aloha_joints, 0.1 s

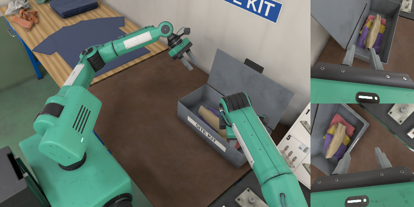R joints 126 45 -107 111 -76 80 -72, 563 -191 247, 26 5 -96, -68 -70 -23, 62. L joints 91 42 -72 74 117 -72 -49, 741 190 256, 22 -71 -67, -97 -21 -9, 36. Torso joints 508. Base. Camera -7 -480 1012, 43 55 -71, 78 -63 -2
[1.592, 0.732, -1.252, 1.287, 2.043, -1.248, -0.861, 0.32, 2.202, 0.787, -1.868, 1.931, -1.323, 1.401, -1.259, 0.56, 0.508, 0.000, 0.000, 0.000]

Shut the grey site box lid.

[1.525, 0.737, -1.183, 1.236, 2.130, -1.196, -0.909, 0.32, 2.220, 0.846, -1.867, 2.039, -1.358, 1.378, -1.338, 0.56, 0.512, 0.000, 0.000, 0.000]
